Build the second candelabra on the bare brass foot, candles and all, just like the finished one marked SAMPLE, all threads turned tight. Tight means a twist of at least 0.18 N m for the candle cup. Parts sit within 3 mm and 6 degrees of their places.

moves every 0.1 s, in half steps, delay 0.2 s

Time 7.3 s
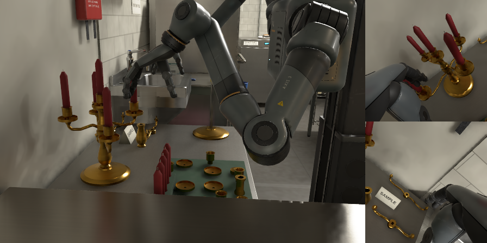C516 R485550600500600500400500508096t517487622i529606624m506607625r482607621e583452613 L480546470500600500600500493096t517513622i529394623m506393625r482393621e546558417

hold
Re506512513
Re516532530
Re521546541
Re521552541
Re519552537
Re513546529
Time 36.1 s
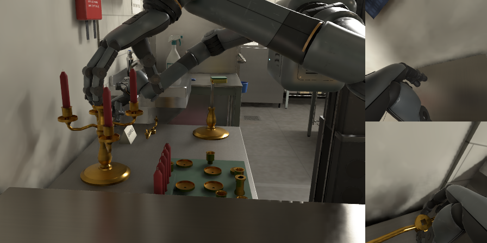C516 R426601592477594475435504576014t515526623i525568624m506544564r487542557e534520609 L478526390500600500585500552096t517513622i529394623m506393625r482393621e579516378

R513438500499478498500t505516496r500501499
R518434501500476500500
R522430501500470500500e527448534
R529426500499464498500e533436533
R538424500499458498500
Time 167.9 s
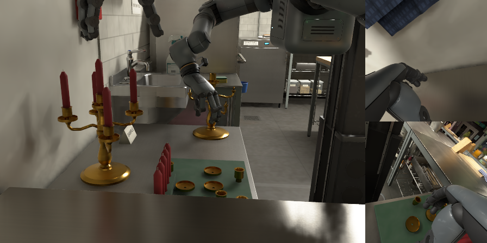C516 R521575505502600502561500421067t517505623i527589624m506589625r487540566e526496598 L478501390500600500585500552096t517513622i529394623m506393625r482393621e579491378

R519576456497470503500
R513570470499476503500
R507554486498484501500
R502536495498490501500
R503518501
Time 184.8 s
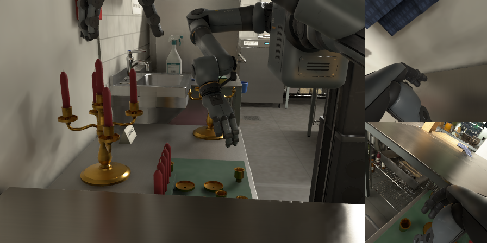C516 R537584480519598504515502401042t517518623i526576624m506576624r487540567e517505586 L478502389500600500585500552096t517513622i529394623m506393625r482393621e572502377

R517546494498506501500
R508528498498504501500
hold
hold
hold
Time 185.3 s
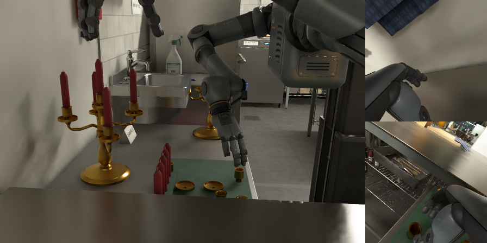C516 R541594478520598502510500400042t517518623i526576624m506576624r487540567e519516585 L478501390500600500585500552096t517513622i529394623m506393625r482393621e572502377

R502508504
R503518503
R505528502501502502500
R507534501
R509536500
R507530501t500501500i500498500m500498500
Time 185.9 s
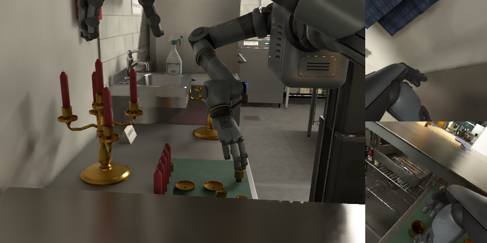C516 R542599479519598502509501400042t517518623i526576624m506576624r487540567e521521585 L478501390500600500585500552096t517513622i529394623m506393625r482393621e572502377

R505524502t500504500r500500499
R504516500t500501500r500500499
R503508501t500504500i500498500m500498500
Rt500499500i500500501m500500501r500500501
Ri500501500m500501500r500500501
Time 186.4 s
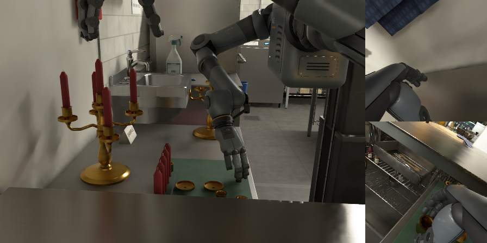C516 R544606479519598502509501400038t517520623i526574624m506574624r487540566e522525584 L478501390500600500585500552096t517513622i529394623m506393625r482393621e572502377

Rt500502500i500498500m500497500
Rt500508500i499491500m500491500
Rt500511500i499488500m500488500
Rt500502500i500497500m500498500
Rt500503499i500499499m500499499r500500499
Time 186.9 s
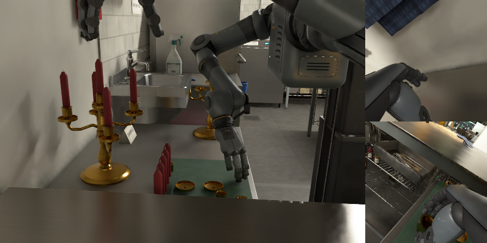C516 R544605479519598502509501400024t517526624i525566625m506567625r487540567e522525584 L478501390500600500585500552096t517513622i529394623m506393625r482393621e572502377

Rt500508498i500498499m500497498r500500497
Rt501512497i500495498m500494497
Rr500500497
Rt501511498i500494499m500493498r500500497
Rt501511497r500500497
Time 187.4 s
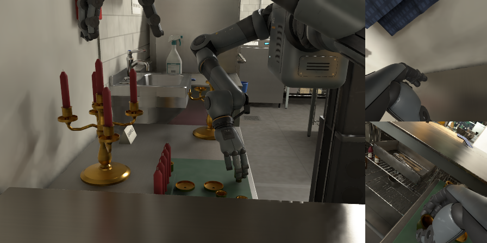C516 R544606479519598502509501400021t517528623i525565624m506566624r487540564e522525584 L478501390500600500585500552096t517513622i529394623m506393625r482393621e572502377

Rr500500497
R500498500r500500497
R500490500
R500478500r500501498
R498460501500498500500
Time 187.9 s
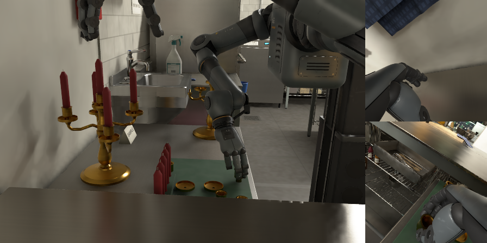C516 R544605479519598502509501400021t517528623i525565625m506566625r487540559e522525584 L478501390500600500585500552096t517513622i529394623m506393625r482393621e572502377

R495446504500494500500
R487432515500492500500t501512497i500494498m500493497r500501499
R476422524499490498500
R463420539502486499500r500501499
R455422550502484499500m500493498r500501499
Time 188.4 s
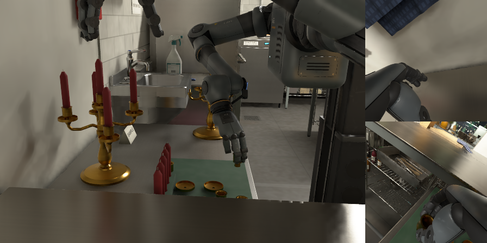C516 R541589482519598503515500401020t517528623i525565624m506566624r487542557e518510587 L478502390500600500585500552096t517513622i529394623m506393625r482393621e572502377

R448428559500484500500
R446436564500484500500
R445442572502482499500
R447448575501482497500
R447452582501482497500
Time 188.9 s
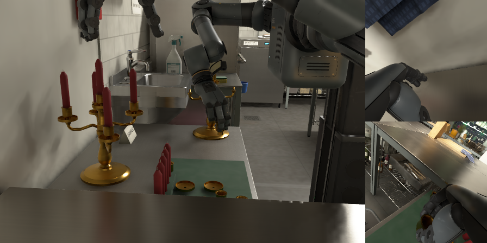C516 R527571498518598506529500404020t517528623i525565624m506566625r486543556e523491599 L478501390500600500585500552096t517513622i529394623m506393625r482393621e572502377

R447456586502482499500
R452462588502482499500
R454464592502482499500e532484531
R460470595502482499500e530484526
R462472599502482499500e532486527
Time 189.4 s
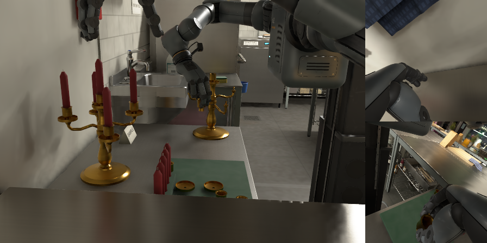C516 R514559521517598508545500411020t517528623i525565624m506566625r486543556e534488612 L478501390500600500585500552096t517513622i529394623m506393625r482393621e572502377

R469476600501482497500e531486523
R474476602502480499500e530490522
R480480604502480499500e532492523
R485482606502480499500e534490522
R490484608502482499500
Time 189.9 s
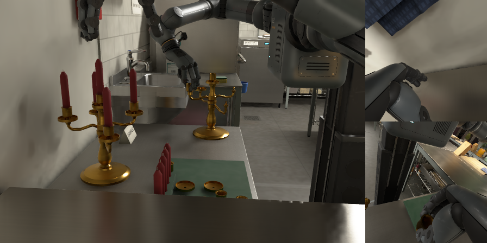C516 R506552548515598511560500420020t517528623i525565624m506566625r486543556e543485619 L478502390500600500585500552096t517513622i529394623m506393625r482393621e572502377

R496488610502482499500
R504492608502480499500
R508494609504480498500
R514496608504480498500
R519500608502480499500e542488516
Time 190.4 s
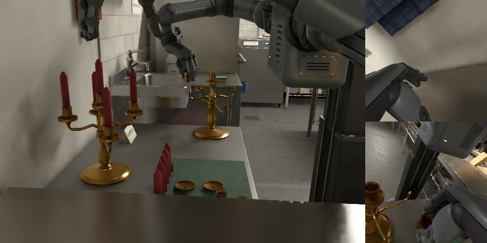C516 R506549577512598514573500432020t517528623i525565624m506566625r486543556e554483625 L478501390500600500585500552096t517513622i529394623m506393625r482393621e572502377

R524504605502482499500e542490514
R529508606502482499500e543492513
R533512601502480499500
R534518599502480499500
R531524582502482499500
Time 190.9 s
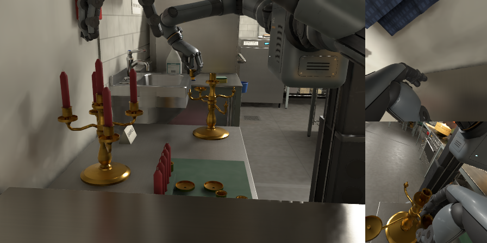C516 R512550602510598516583501444020t517528623i525565624m506566625r486543556e564481628 L478501390500600500585500552096t517513622i529394623m506393625r482393621e572502377

R527528564502482499500
R519530542502486499500
R509526520502492499500
R503516507502496499500
R501508502
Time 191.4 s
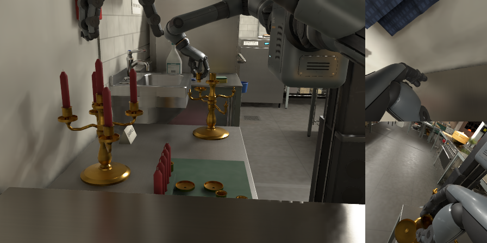C516 R518557620508598517591501458020t517528623i525565624m506566625r486543556e572481630 L478501390500600500585500552096t517513622i529394623m506393625r482393621e572502377

R500504500
R500502500
R500502500
hold
hold
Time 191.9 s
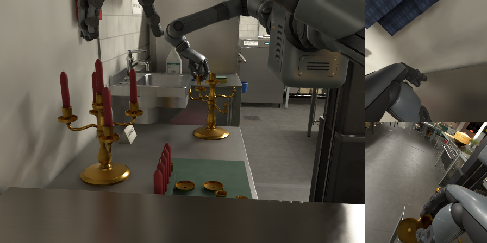C516 R518559620508598518591500458020t517528623i525565624m506566625r486543556e571482630 L478501390500600500585500552096t517513622i529394623m506393625r482393621e572502377

hold
R504500505498500501500
R506502513496500502500
R509506520495500503500
R510512522495500503500
R507516515496500502500
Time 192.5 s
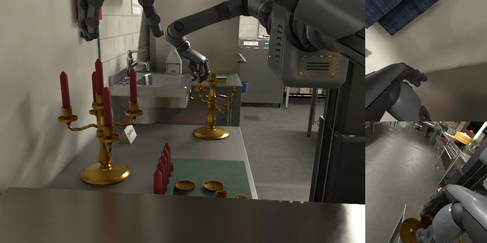C516 R519559622507598516591500458020t517528623i525565624m506566625r486543556e572481630 L478501390500600500585500552096t517513622i529394623m506393625r482393621e572502377

R503514505
R500508500
hold
hold
R500498500
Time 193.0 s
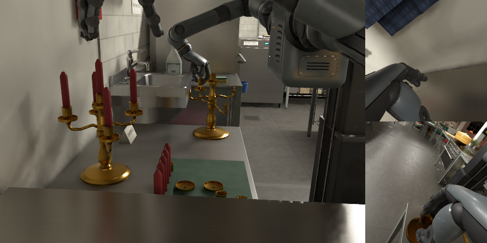C516 R520563624506599514591500458020t517528623i525565624m506566625r486543556e573482630 L478502390500600500585500552096t517513622i529394623m506393625r482393621e572502377

R500500500498500501500
R500504500
R500510500499500498500
R500514500
R500514500
R500508500498500501500
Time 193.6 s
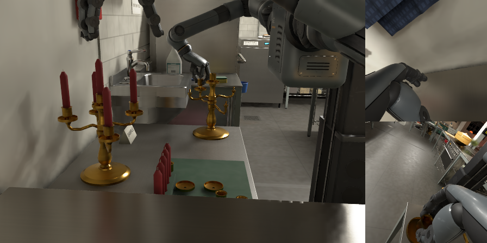C516 R520564624506599513591500458020t517528623i525565624m506566625r486543556e572483630 L478501390500600500585500552096t517513622i529394623m506393625r482393621e572502377

hold
hold
hold
R500500500500524500500
R500500500500550500500t500513496
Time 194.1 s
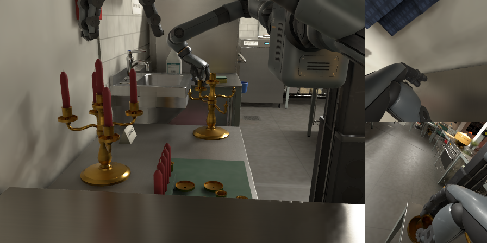C516 R520566624506599512591500458020t517528623i525565624m506566625r486543556e572483630 L478501390500600500585500552096t517513622i529394623m506393625r482393621e572502377

R501502502500572500500i500494498
R501502502500586500500
R501502502500596500500
R499502503500600500500
R499502503500600500500
